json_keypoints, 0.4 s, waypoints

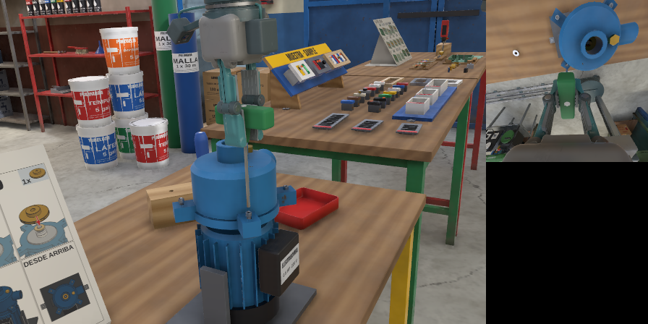R 767 222 315, -3 -1 -100, -13 -99 1, 20. Base. Camera 490 680 451, 50 -81 -31, -86 -51 -5
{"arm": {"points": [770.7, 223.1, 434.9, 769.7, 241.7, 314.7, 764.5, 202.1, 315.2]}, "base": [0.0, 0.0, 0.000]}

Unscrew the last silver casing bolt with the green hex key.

{"arm": {"points": [768.8, 218.0, 435.3, 780.2, 226.6, 315.1, 751.7, 214.5, 315.5]}, "base": [0.0, 0.1, 0.000]}
